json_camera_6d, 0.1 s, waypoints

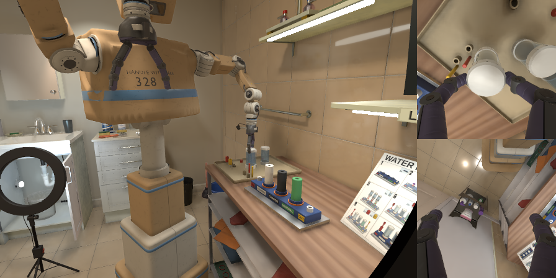R -164 -136 560, 2 98 22, 70 -17 69, 126, tips 0 -74 146, 0 74 147. L 241 60 1280, 2 98 21, 39 -20 90, 48, tips 0 32 145, 0 -32 146. Base. Camera 1286, -2 -98 -22
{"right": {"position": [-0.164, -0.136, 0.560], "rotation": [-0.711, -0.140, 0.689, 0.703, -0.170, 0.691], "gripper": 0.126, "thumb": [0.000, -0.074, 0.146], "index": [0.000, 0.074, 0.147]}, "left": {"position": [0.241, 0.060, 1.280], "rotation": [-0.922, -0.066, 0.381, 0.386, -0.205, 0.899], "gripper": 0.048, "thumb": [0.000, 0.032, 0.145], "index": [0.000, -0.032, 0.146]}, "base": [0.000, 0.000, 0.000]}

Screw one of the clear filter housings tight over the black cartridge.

{"right": {"position": [-0.165, -0.137, 0.560], "rotation": [-0.711, -0.139, 0.689, 0.703, -0.171, 0.691], "gripper": 0.126, "thumb": [0.000, -0.074, 0.146], "index": [0.000, 0.074, 0.147]}, "left": {"position": [0.243, 0.056, 1.279], "rotation": [-0.922, -0.067, 0.381, 0.387, -0.205, 0.899], "gripper": 0.034, "thumb": [0.000, -0.002, 0.132], "index": [0.000, 0.015, 0.123]}, "base": [0.000, 0.001, 0.000]}
